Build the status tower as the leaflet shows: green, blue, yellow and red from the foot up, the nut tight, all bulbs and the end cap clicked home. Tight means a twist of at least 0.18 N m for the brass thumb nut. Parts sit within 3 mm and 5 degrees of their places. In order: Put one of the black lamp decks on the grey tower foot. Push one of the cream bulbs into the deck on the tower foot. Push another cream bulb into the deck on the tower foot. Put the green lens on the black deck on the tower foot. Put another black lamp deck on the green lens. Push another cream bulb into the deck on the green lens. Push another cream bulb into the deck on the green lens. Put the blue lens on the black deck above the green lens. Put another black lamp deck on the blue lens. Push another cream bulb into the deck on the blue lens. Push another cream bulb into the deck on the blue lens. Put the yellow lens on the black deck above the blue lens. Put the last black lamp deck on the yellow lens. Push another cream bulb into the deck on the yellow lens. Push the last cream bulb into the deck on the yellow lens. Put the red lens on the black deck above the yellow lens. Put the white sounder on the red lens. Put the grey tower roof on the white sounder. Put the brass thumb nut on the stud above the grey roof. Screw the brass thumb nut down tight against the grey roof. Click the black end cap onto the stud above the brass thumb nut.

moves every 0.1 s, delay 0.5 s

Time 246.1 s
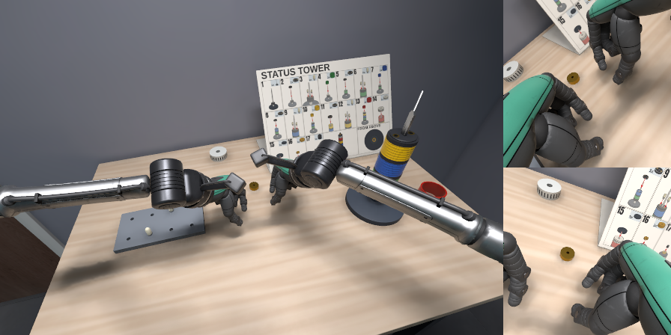C541 R511607350471596500500500600013t515527624i515566625m506543575r490540566l479539560e588563267 L490605336528596493475500403013t515473625i515434625m507456574r490460566l478461559e392545286 E516531

B500510519
B500510519
B500510519
B500510518
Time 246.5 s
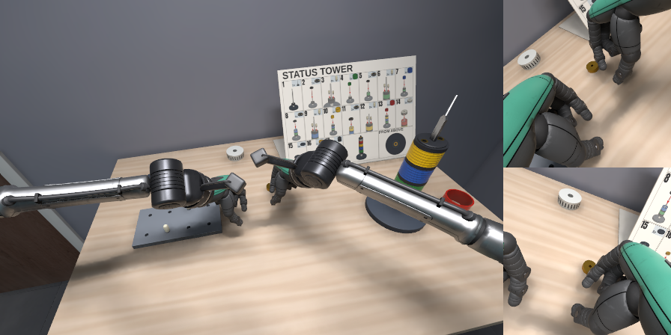C541 R511607350471596500500500600013t515527624i515566625m506543575r490540566l479539560e589563267 L490605336528596493475500403013t515473625i515434625m507456574r490460566l478461559e392545286 E516531

B500509518
B500509516
B500509516
B500508514
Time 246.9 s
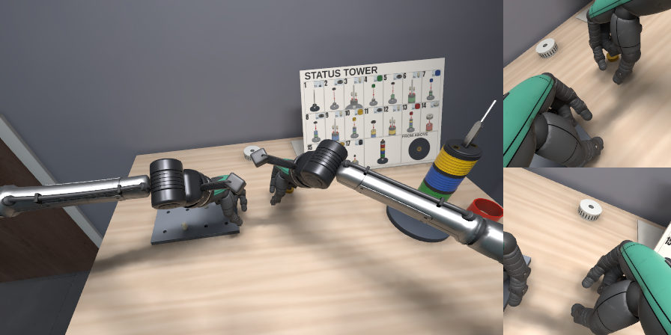C541 R511607350471596500500500600013t515527624i515566625m506543575r490540566l479539560e589563267 L490605336528596493475500403013t515473625i515434625m507456574r490460566l478461559e392545286 E516531

B500507514
B500506512
B500506511
B500505509
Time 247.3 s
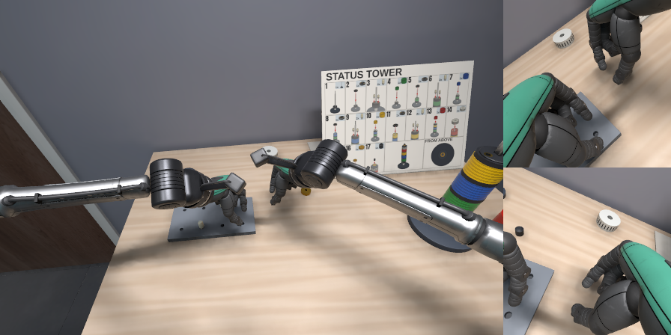C541 R511607350471596500500500600013t515527624i515566625m506543575r490540566l479539560e588563267 L490605336528596493475500403013t515473625i515434625m507456574r490460566l478461559e392545286 E516531

B500505507
B500503506
B500502504
B500501503
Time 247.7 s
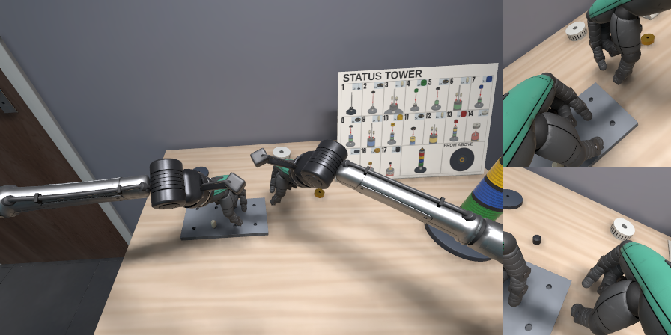C541 R511607350471596500500500600013t515527624i515566625m506543575r490540566l479539560e588563267 L490605336528596493475500403013t515473625i515434625m507456574r490460566l478461559e392545285 E516531

hold
hold
L500500500
hold
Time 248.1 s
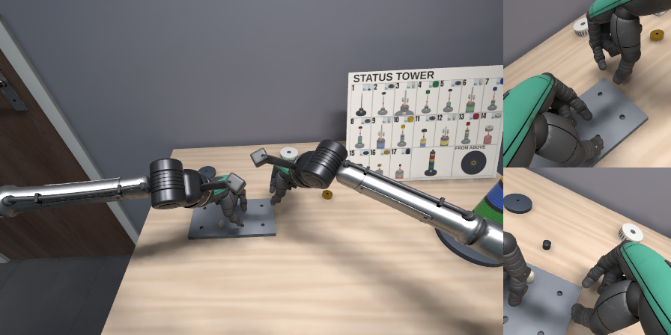C541 R511607350471596500500500600013t515527624i515566625m506543575r490540566l479539560e588563267 L491605336529596493475500403013t515473625i515434625m507456574r490460566l478461559e392545285 E516531

hold
hold
hold
hold
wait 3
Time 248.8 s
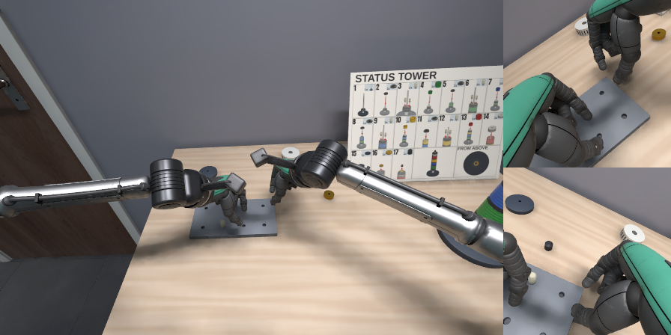C541 R511607350471596500500500600013t515527624i515566625m506543575r490540566l479539560e588563267 L490605336528596493475500403013t515473625i515434625m507456574r490460566l478461559e391545285 E516531

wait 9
E496500
E478500
E448500
E416500
E398500
E401500
E428500
hold
hold
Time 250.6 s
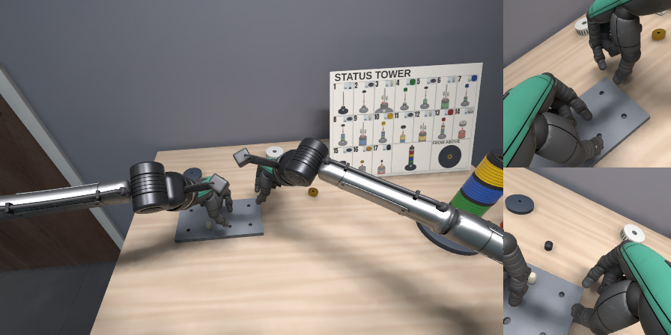C541 R498607351471596497489500599013t515527624i515566625m506543575r490540566l479539560e583562276 L479605334529596496485500401013t515473625i515434625m507456574r490460566l478461559e386545274 E510531

hold
hold
hold
hold
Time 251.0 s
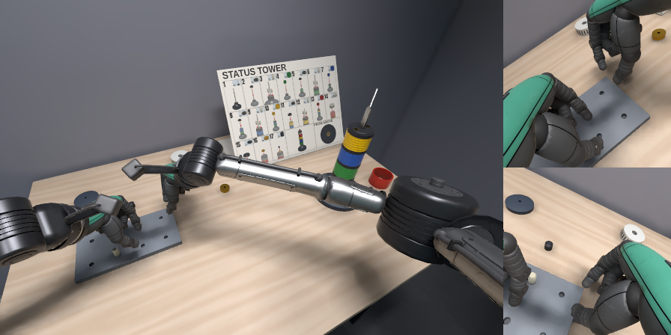C541 R454607341474596487454500589013t515527624i515566625m506543575r490540566l479539560e560562302 L443605319529596506522500402013t515473625i515434625m507456574r490460566l478461559e377545229 E489531

R493499497500499500500 L498499493
R485499494500498500500 L495499485500499500500
R474499489500496500500 L489499473500497500500
R467499486500495500500 L486499464500496500500
R469498487500495501500 L484499458500496500500
R478498490 L484499459500497500500
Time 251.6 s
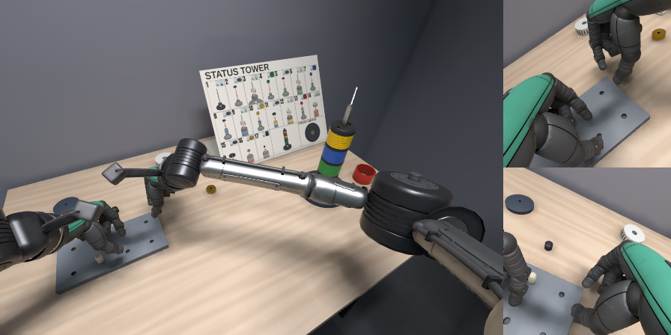C541 R450607339475596486451500587013t515527624i515566625m506543575r490540566l479539560e558562304 L439605317528596507525500403013t515473625i515434625m507456574r490460566l478461559e377545224 E486531

R490499495 L488500467500498500500
R497500498 L492500478499498500500
R500500500500499500500 L497500489
hold
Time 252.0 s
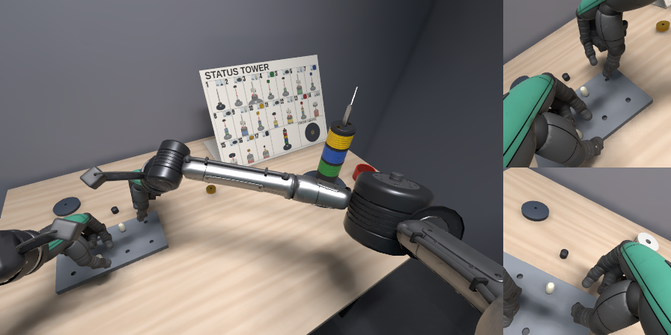C541 R441606336476596484447501585013t515527624i515566625m506543575r490540566l479539560e550563304 L436605307528596508528500404013t515473625i515434625m507456574r490460566l478461559e376542214 E486531

hold
hold
hold
hold
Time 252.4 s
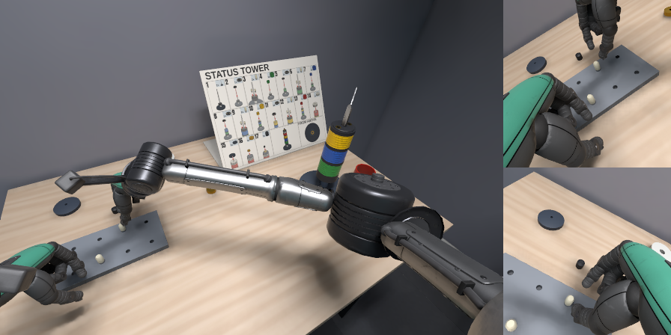C541 R435606333475596484445500584013t515527624i515566625m506543575r490540566l479539560e545563303 L431605294527596510532501405013t515473625i515434625m507456574r490460566l478461559e376536200 E486531

R499504499
R498508498
R497515497
R496518497t500502500i500497500e496504497
R496517497t500504500i501495500
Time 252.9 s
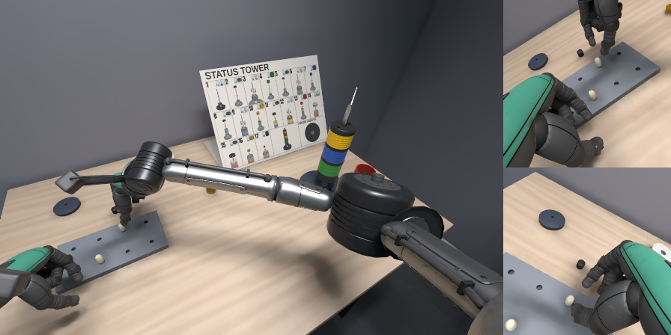C541 R435606333476596483444500583013t515527624i515566625m506543575r490540566l479539560e545563303 L430605293527596509532500405013t515473625i515434625m507456574r490460566l478461559e376535199 E486531

R497511497i501495500
R499506498t500504500i501495500
Rt500503500i500495500
Rt500503500i500495500
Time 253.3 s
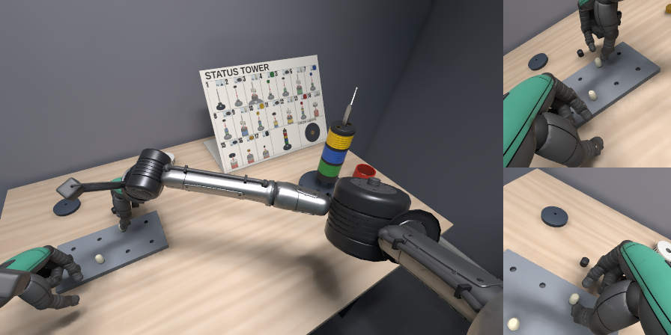C541 R434610333476596483444500583013t515527624i515566625m506543575r490540566l479539560e544564303 L430605293527596509532500405013t515473625i515434625m507456574r490460566l478461559e376535199 E486531

Rt499503500i500495500
Rt500504500i500499500
Rt500503499i501495498m500500499r500500499l500500499
R500500500t501506498i502492497m500500497r500500497l500500497
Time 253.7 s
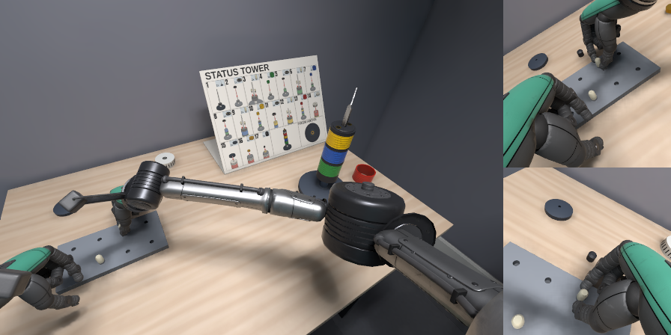C541 R433615332476596483444500583005t515532624i516560626m506543575r490540566l479539560e543565302 L430605293527596509532500405013t515473625i515434625m507456574r490460566l478461559e376535199 E486531

Rl501500497
Rt501507498i501492498m500500497r500500497
Rm500500497r500500497l501501497
Rm500500497
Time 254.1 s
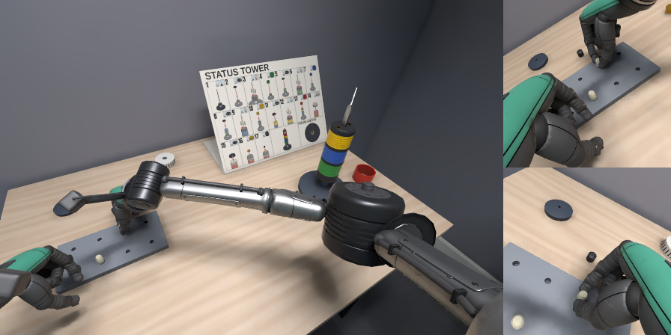C541 R433615332476596483444500583002t515534625i516558626m506543575r490540566l479539560e543565302 L430605293527596509532500405013t515473625i515434625m507456574r490460566l478461559e376535199 E486531

Rm500500497r500500497
R500499500m500500497r500500497l500500498
R500494500
R501487500m500500497r499501498l500501498
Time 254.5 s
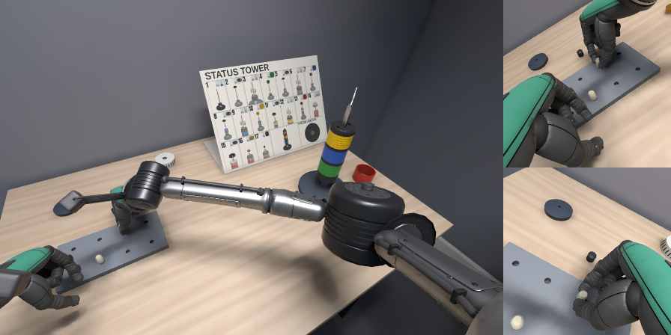C541 R433615332476596483444500583001t515534624i516557626m506544571r490540563l479539557e543565302 L430605293527596509532500405013t515473625i515434625m507456574r490460566l478461559e376535199 E486531

R504477502
R510470506500501500500
R521467512
R531469519500501500500m500501499r500502499
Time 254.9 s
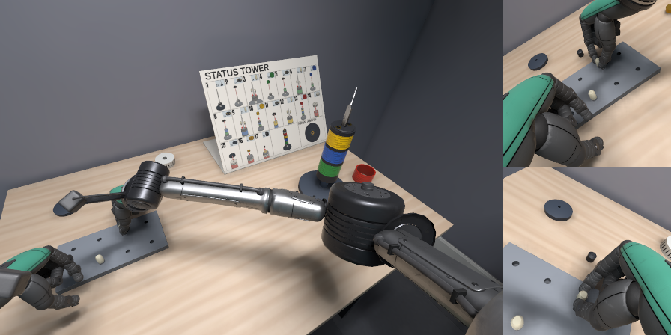C541 R433615332476596483444500583001t515534624i516557626m507544567r491540560l479540554e543565302 L430605293527596509532500405013t515473625i515434625m507456574r490460566l478461559e376535199 E486531

R540472524e534485509
R544472527500501500500
R547472529500502500500
R546473529
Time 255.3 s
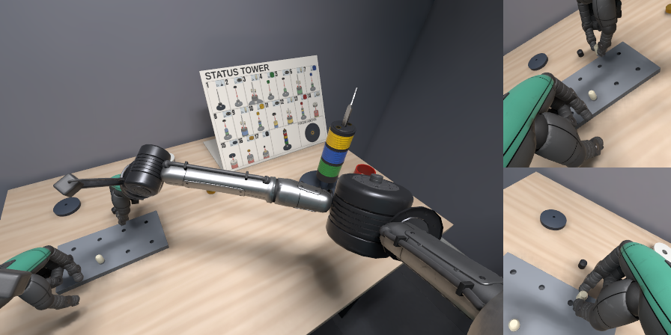C541 R436605333475596484445500583001t515534624i516556626m507544565r490541558l479541552e544563303 L430605293527596509532500405013t515473625i515434625m507456574r490460566l478461559e376535199 E486531

R546473528500501499500
R546473528499501499500
R546473528e529484498
R546473529500502500500
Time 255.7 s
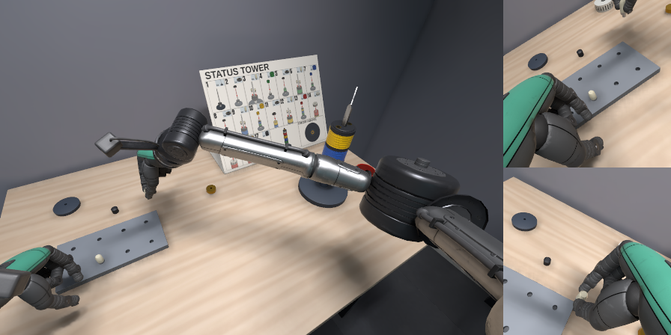C541 R452593343475596485446499584002t515534624i516556626m507545564r490542557l479541552e557557306 L430605293527596509532500405013t515473625i515434625m507456574r490460566l478461559e376535199 E486531

R546473529
R547473529
R547473529500501499500
R546473528500502499500
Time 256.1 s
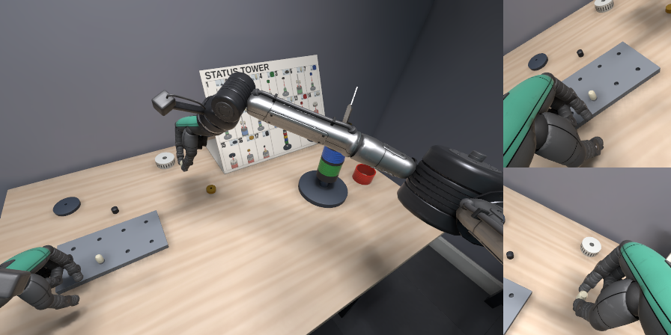C541 R470582354475596485448500585002t515534624i516556626m507545564r490542557l479541552e570553306 L430605293527596509532500405013t515473625i515434625m507456574r490460566l478461559e376535199 E486531

R546473528
R546473528500502500500
R546472529e507484499
R546473529
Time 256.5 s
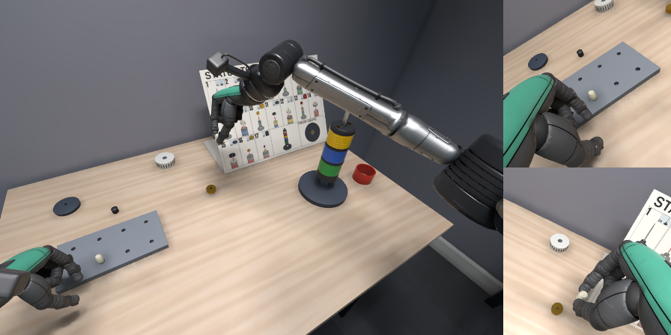C541 R489572365474596485449499586002t515534624i516556626m507545564r490542557l479541552e580548305 L430605293527596509532500405013t515473625i515434625m507456574r490460566l478461559e376535199 E486531

R546472529500502499500
R546474527
R546475525500502500500
R548479521
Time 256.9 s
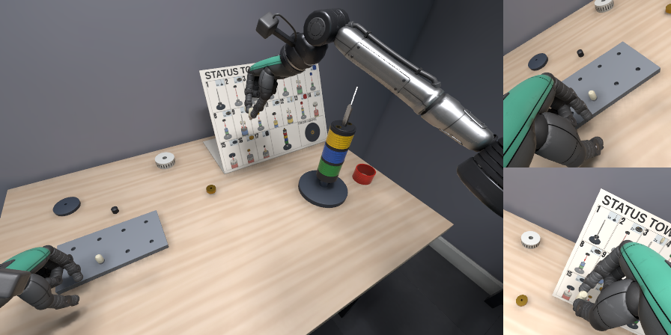C541 R507561377474596486451500587002t515534624i516556626m507545564r490542557l479541552e586543303 L430605293527596509532500405013t515473625i515434625m507456574r490460566l478461559e376535199 E486531

R549488509500502500500
R550497497
R552506486500502499500e536505481
R554511480
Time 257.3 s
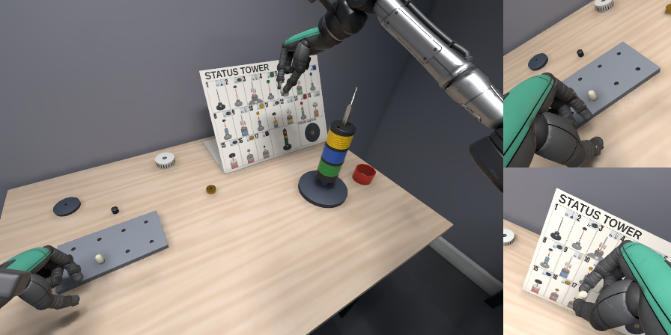C541 R526550388474596486453500588002t515534624i516556626m507545564r490542557l479541552e586537304 L430605293527596509532500405013t515473625i515434625m507456574r490460566l478461559e376535199 E486531

R553514476
R549515475500501500500
R535516476
R520516478499501500500
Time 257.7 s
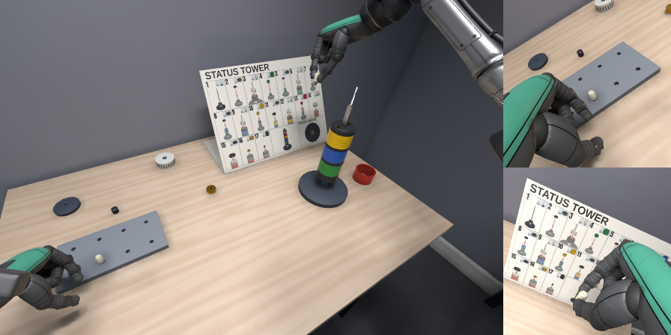C541 R546546390473595487455500589002t515534624i516556626m507545564r490542557l479541552e589534302 L430605293528596509532500405013t515473625i515434625m507456574r490460566l478461559e376535199 E486531

R503513483
R494509489 L499500500
R492505494500500500500
hold
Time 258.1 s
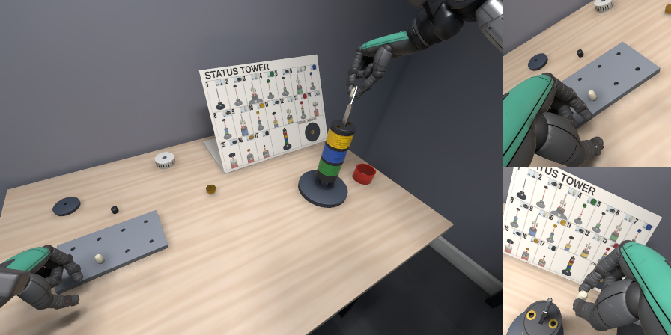C541 R566552381474596488457499590002t515534624i516556626m507545564r490542557l479541552e605537292 L430605293527596509532500405013t515473625i515434625m507456574r490460566l478461559e376535199 E486531

hold
hold
R497501500
R494503499
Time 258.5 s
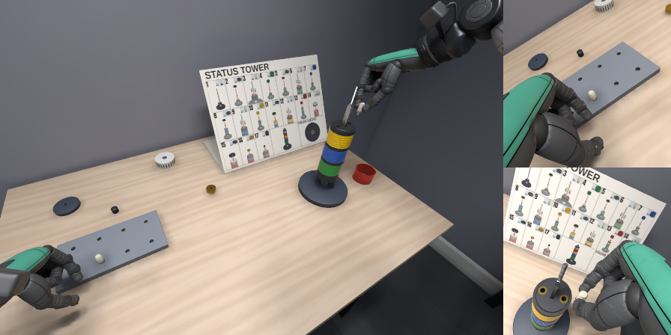C541 R567557375474596487457500590002t515534624i516556626m507545564r490542557l479541552e612539284 L430605293527596509532500405013t515473625i515434625m507456574r490460566l478461559e376535199 E486531

R491505497
R491506497
R494506498
R497505499
R500505500
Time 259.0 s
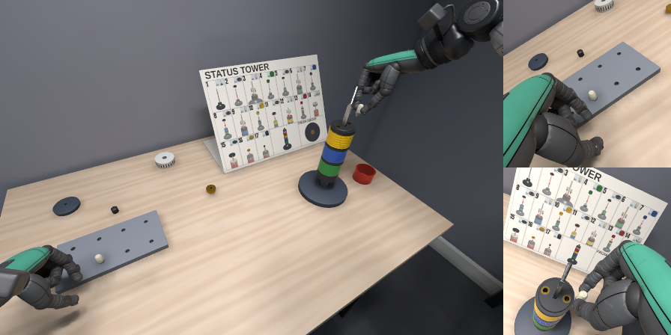C541 R567557375474596488457500590002t515534624i516556626m507545564r490542557l479541552e612539283 L430605293527596509532500405013t515473625i515434625m507456574r490460566l478461559e376535199 E486531

R500506500
R500506500
R500504499
hold
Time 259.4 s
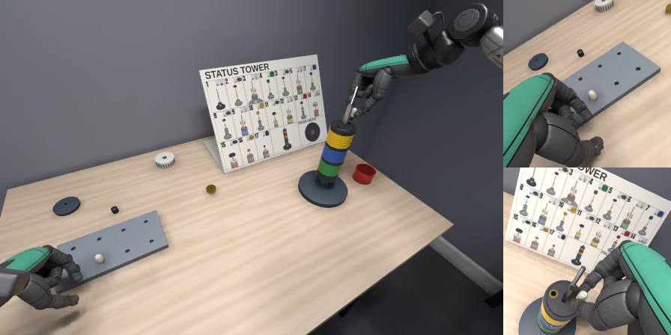C541 R563559374474596488457500590002t515534624i516556626m507545564r490542557l479541552e613540283 L430605293527596509532500405013t515473625i515434625m507456574r490460566l478461559e376535199 E486531

hold
hold
hold
R500500500t502509498i502491497
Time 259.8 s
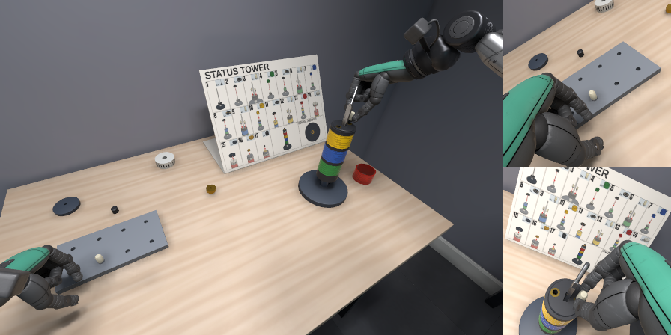C541 R563562374474596488457500590002t515534624i516556626m507545564r490542557l479541552e613541283 L430605293527596509532500405013t515473625i515434625m507456574r490460566l478461559e376535199 E486531

R500501500t503517494i503483493m500500501
R500503500t503523491i504477489m500499500
R500504500t503523491m500500499l500501499
R500504500t502523491i504476489r500501499
R500505500
R500507500m500500499
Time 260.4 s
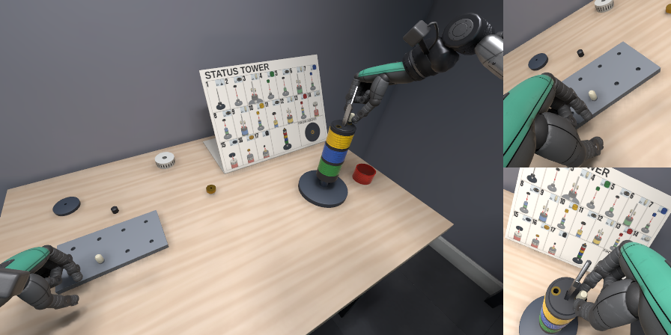C541 R563562374474596488457500590001t516534624i516556626m507545564r490542557l479541552e613541282 L430605293527596509532500405013t515473625i515434625m507456574r490460566l478461559e376535199 E486531

R500509500
R500510500
R500511500
R500512500
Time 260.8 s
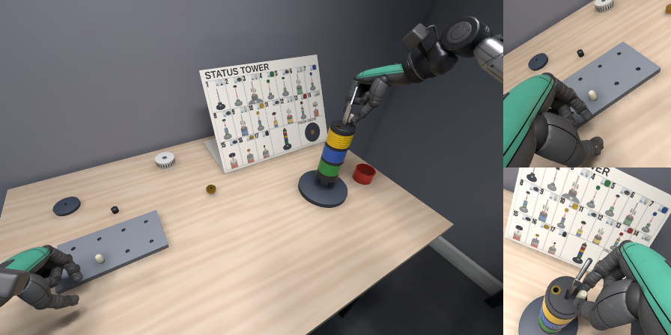C541 R563563374474596488457500590000t517535624i517556625m507545564r490543557l478542551e613541282 L430605293527596509532500405013t515473625i515434625m507456574r490460566l478461559e376535199 E486531

hold
hold
Rt501517494i502482493r500500499
R500509500t500506498i500494498
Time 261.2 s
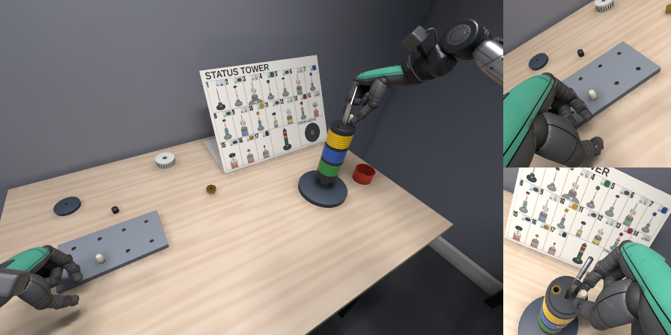C541 R563564374473596488458499591000t517535624i517556625m507545563r490543557l478542551e613541283 L430605293527596509532500405013t515473625i515434625m507456574r490460566l478461559e376535199 E486531

R500507500t500499500i501500500r500500501
R500504500t500499500i501501500r500500501
R500501500t500498500i501502500
R500499500t500498500i500503500
R500498500t500496500i500504500
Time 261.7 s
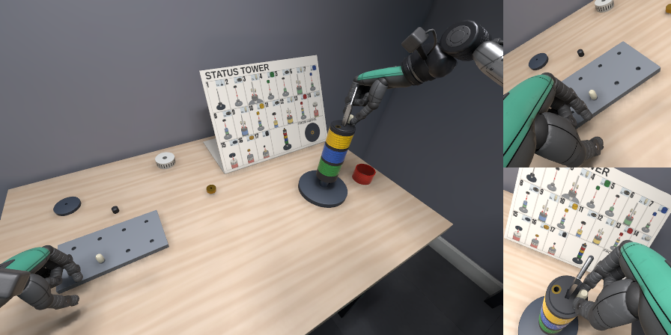C541 R563564374473596489458499591000t517535624i516556626m507545563r490543556l478542551e614541282 L430605293527596509532500405013t515473625i515434625m507456574r490460566l478461559e376535199 E486531

R500497500i500504500
Rt499499500i499504500m500500502r500499502l500499501
Rm500499507l501498505
Rm500499509r500497504l500499503
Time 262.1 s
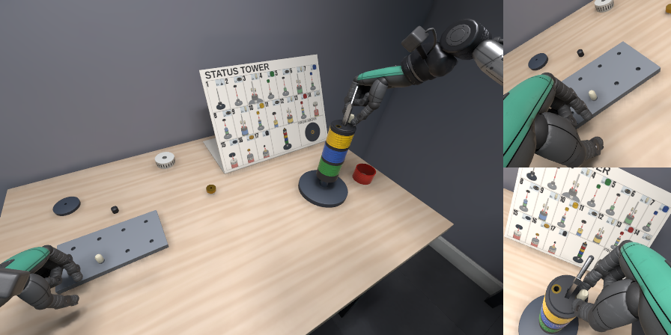C541 R563564374474596488457500590004t517533624i517558626m507545563r490543557l478542551e613541282 L430605293527596509532500405013t515473625i515434625m507456574r490460566l478461559e376535199 E486531

Rt499500500i499500500r500498504l501497504
Ri499500500m499500505r500498504l500498503
Rr500499503
R499500499l500500502
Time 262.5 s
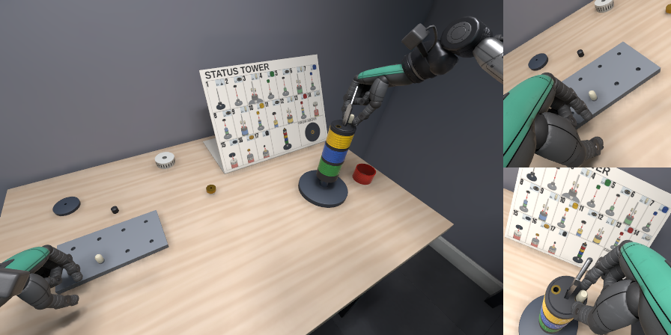C541 R563563374474596488457500590009t516530624i517562626m507545564r490542558l478541552e613541282 L430605293527596509532500405013t515473625i515434625m507456574r490460566l478461559e376535199 E486531

Rm500500501r500500502
hold
R500500500l500501501
Rr500501501
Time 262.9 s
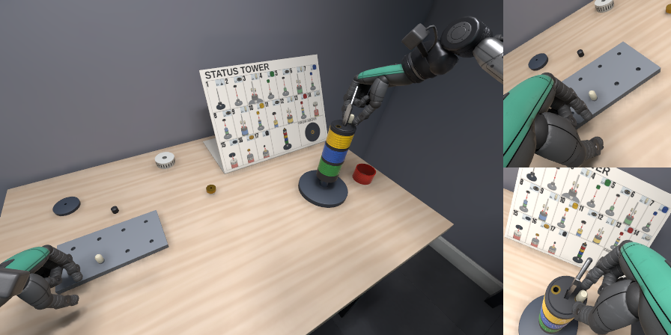C541 R563563374474596488457500590008t515530624i515563626m506543573r490540563l479538557e613541282 L430605293527596509532500405013t515473625i515434625m507456574r490460566l478461559e376535199 E486531

hold
R500497500 L499500504
R500493500 L497500511
R505486502 L494499523
R514479506e497492504 L491499535
R527477510501501498500t500494501i500506500 L491500537
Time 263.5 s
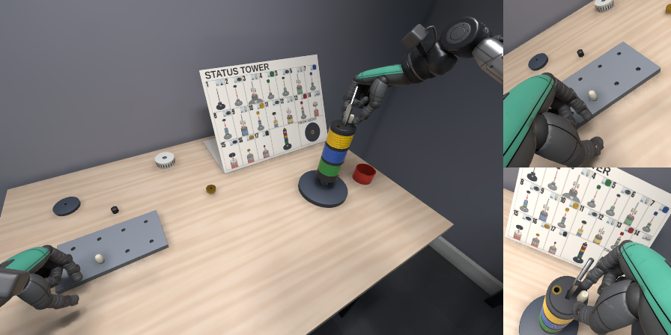C541 R563563374474596488457500590008t515530624i515563626m506543574r490540565l478539559e613541282 L430605293527596509532500405013t515473625i515434625m507456574r490460566l478461559e376535199 E486531

R539480513501503496500t500489501i500511500 L493500530
R550485514502505494500t500484500i500516500 L495500518
R556488513503506492500t500482500i500518500 L498499508
R558491512504507490500t500483500i500517500
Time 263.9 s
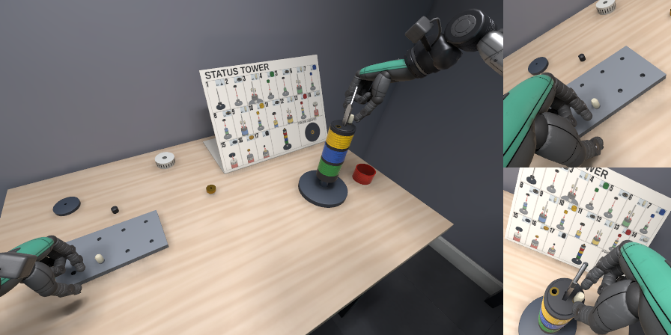C541 R564560374474596488457500590008t515530624i515563626m506543574r490540566l478539559e613541283 L429605299528596509532500405013t515473625i515434625m507456574r490460566l478461559e376537202 E486531

R558492511504508489500t500488500
R557492511504508489500
R555493511504507489500
R546494509503506490500
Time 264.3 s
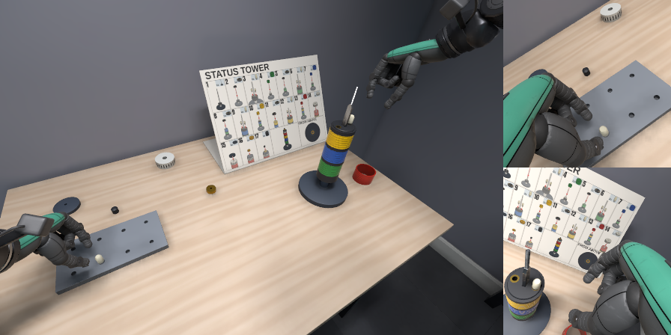C541 R581552379478597491462500592027t515518625i515576626m506543574r490540566l478539559e611537285 L426605310528596509532499405013t515473625i515434625m507456574r490460566l478461559e375540211 E486531

R534496507502505493500
R520497504502503495500
hold
hold
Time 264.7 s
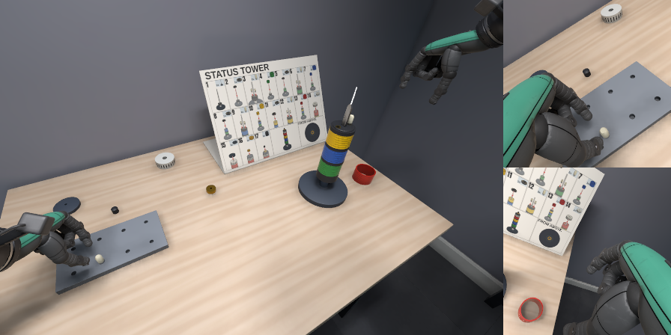C541 R604550384491600497471501596048t515503625i515590626m506543574r490540566l478539559e610534286 L426605310528596509532500405013t515473625i515434625m507456574r490460566l478461559e375541212 E486531

R500500500500500500500
hold
hold
L501504500
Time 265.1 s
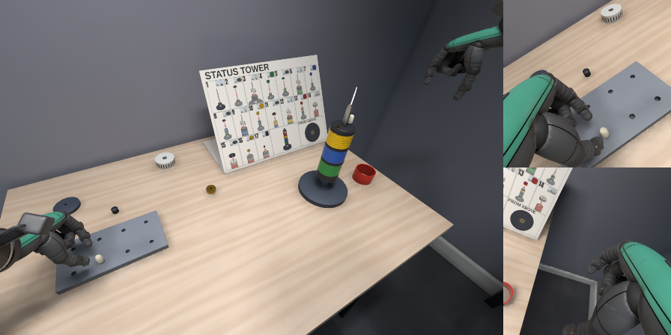C541 R617548386500600500477500597049t515503625i515590626m506543574r490540566l478539559e608531288 L426605310528596509532500405013t515473625i515434625m507456574r490460566l478461559e375541211 E486531

L502508501
L504515501
L504518501t500496500i500503500
L504517501t500494500i501505500
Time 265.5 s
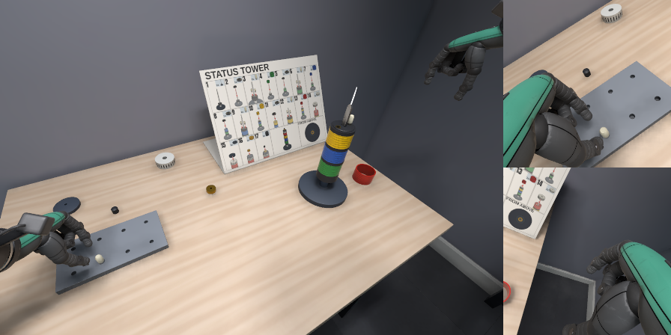C541 R617548386500600500477500597049t515503625i515590626m506543574r490540566l478539559e608531288 L426605310528596509532500405013t515473625i515434625m507456574r490460566l478461559e375541212 E486531

L504512501t500494500
Lt500494500i501505500
L501502500t500495500i500505500
L500500500t500495500
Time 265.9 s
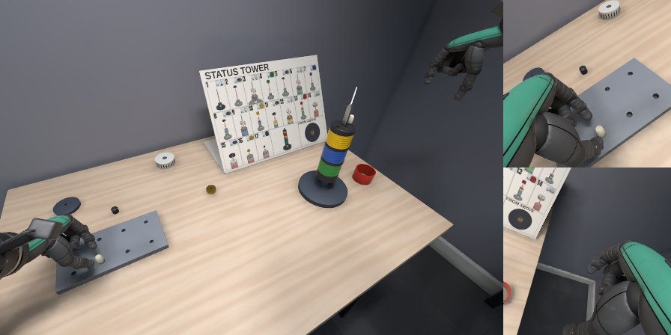C541 R617548386500600500477500597049t515503625i515590626m506543574r490540566l478539559e608531288 L427609311528596509532500405013t515473625i515434625m507456574r490460566l478461559e376542213 E486531

Lt500499500i500503500
Lt500495498i501504498m500500499r500500499
Lt500492497i501507497m500500497r500500497l501500497
hold
